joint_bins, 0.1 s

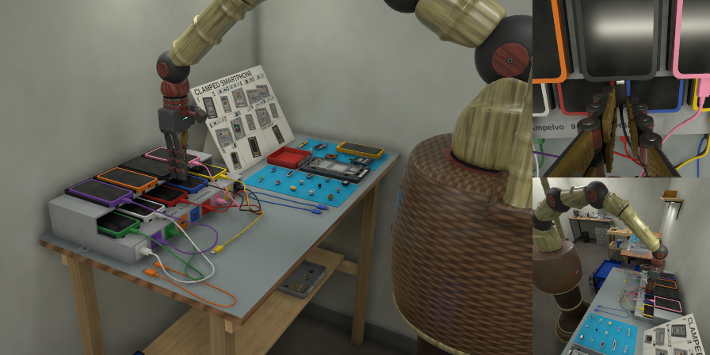R joints 1 59 13 59 0 48 -1, 792 -9 114, 0 -1 -100, 0 -100 1, 11. Torso joints 417. Base. Camera -38 994 662, 45 -80 -40, -87 -50 1

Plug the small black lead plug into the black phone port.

128 130 127 126 128 129 128 0 128 128 128 128
